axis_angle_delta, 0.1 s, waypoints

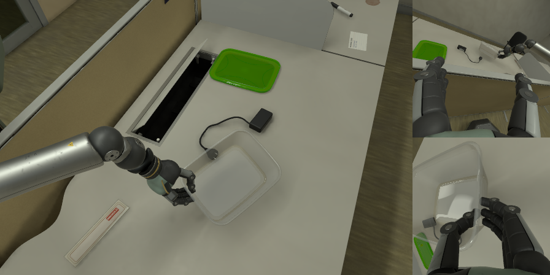R 565 -584 117, 49 -20 -85, -85 -32 -42, 0, tips 0 -9 144, 23 5 146, 0 6 146, -23 7 146. L 503 105 377, 44 -85 -29, -78 -52 35, 126, tips 0 76 145, 23 -74 147, 0 -74 147, -23 -74 147. Camera 509 -964 910, 17 55 -81, 94 -33 -3

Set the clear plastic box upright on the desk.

right position: -0.5 -2.0 -1.8; rotation: -0.81 0.01 0.59 16.6; thumb: 0.0 2.4 -1.5; index: 0.0 -1.5 -0.8; middle: 0.0 -1.0 -0.4; ring: 0.0 -1.2 -0.6
left position: 0.0 0.1 0.0; rotation: -0.32 -0.94 0.09 0.1
